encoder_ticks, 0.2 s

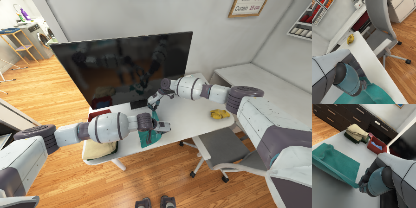R joints 73 31 -89 74 109 -56 -70, 671 -38 381, -1 0 -100, -17 98 0, 0, tips 21 52 154, 30 63 155, 10 59 154. L joints 57 36 -88 118 37 -51 5, 453 -79 377, 21 4 -98, -18 98 0, 0, tips 18 -52 151, 25 -68 154, 5 -65 153. Torso joints 570. Base. Head -5 48. Camera 104 -7 1073, 67 -6 -74, -9 -100 0
2879,2399,1031,2895,3293,1409,1253,0,21,52,154,30,63,155,10,59,154,2701,2453,1048,3385,2470,1473,2104,0,18,-52,151,25,-68,154,5,-65,153,570,0,0,2048,1992,2593

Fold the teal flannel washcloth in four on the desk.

2873,2402,1031,2886,3296,1409,1237,0,26,87,137,28,37,142,7,49,148,2695,2439,1047,3370,2459,1478,2106,0,25,-78,138,29,-46,144,6,-58,149,570,0,0,2048,1992,2593
